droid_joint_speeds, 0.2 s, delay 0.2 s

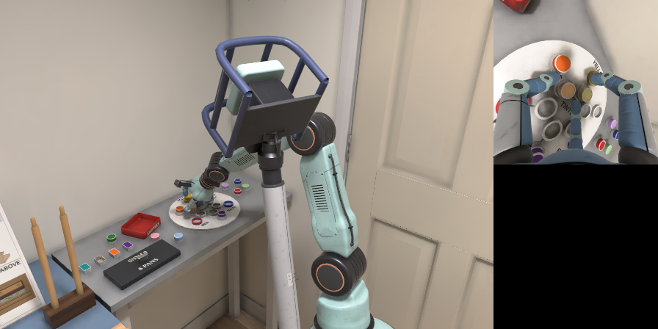R joints -24 1 112 -38 16 100, 546 196 45, 63 17 -76, 59 -74 32, 56, tips 0 -37 146, 29 17 146, -32 18 146. Torso joints 16. Base. Camera -656 670 787, 78 -46 -42, -51 -86 0

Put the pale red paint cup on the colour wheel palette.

[-0.43, -0.06, -0.02, -0.26, 0.26, 0.31, 0.54, 0.000, 0.000, 0.000, 0.000, 0.000, 0.000, 0.000, 0.000, 0.000, 0.000, 0.000, 0.000, 0.00]
